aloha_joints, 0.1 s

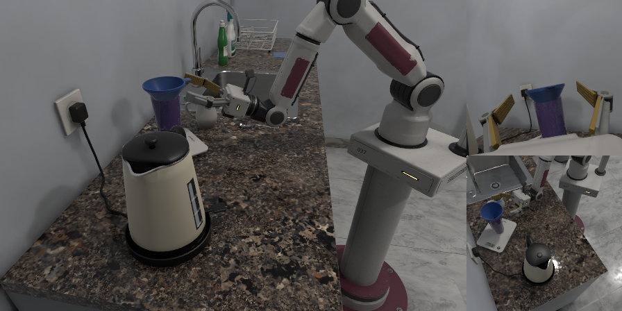R joints 25 45 114 0 -90 0, 673 -301 1113, 84 -39 37, -42 -91 0, 140. Camera 1021 456 1412, -47 -70 -54, -83 56 -1
[0.432, 0.777, 1.992, 0.002, -1.576, -0.002, 0.97]

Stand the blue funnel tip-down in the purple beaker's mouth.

[0.429, 0.694, 2.157, 0.004, -1.661, -0.002, 0.97]
